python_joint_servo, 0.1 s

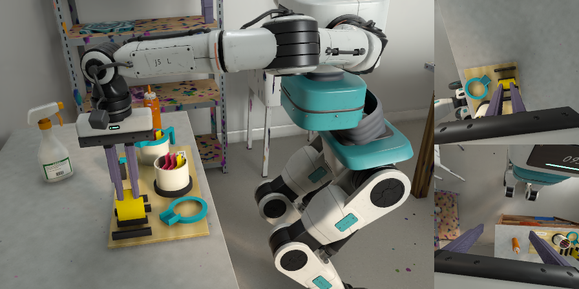R joints 148 32 -108 99 -41 98 -117, 348 -131 1048, 0 0 -100, 0 100 0, 128. L joints 111 47 -118 68 108 -84 -70, 554 393 808, 0 0 -100, 100 7 0, 18. Torso joints 198. Base. Camera 420 1037 1239, -6 -88 -47, -99 9 -4
right.servo_j([2.576, 0.555, -1.888, 1.729, -0.712, 1.708, -2.046])
right.gripper.move(0.128)
left.servo_j([1.930, 0.829, -2.059, 1.184, 1.879, -1.466, -1.222])
left.gripper.move(0.018)
torso.move(0.198)
base.move(0.000, 0.000, 0.000)

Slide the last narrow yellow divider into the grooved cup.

left.servo_j([1.932, 0.829, -2.058, 1.183, 1.880, -1.469, -1.223])
left.gripper.move(0.014)
